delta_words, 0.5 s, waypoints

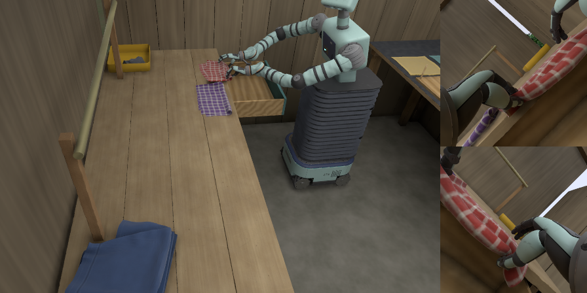R 60 1085 2078, -66 74 -10, -73 -67 -10, 56, tips 13 5 105, 17 77 106, 4 71 106. L 89 1080 1914, -66 75 2, 75 66 -1, 0, tips 13 -31 106, 18 -43 106, 3 -43 106. Base. Camera 1893, 2 66 75, 100 -4 0

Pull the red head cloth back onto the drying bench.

R right 3 up 3 close 12t500506500i500497500m500489500 L right 0t506459475i497527484m501515491 B500500500
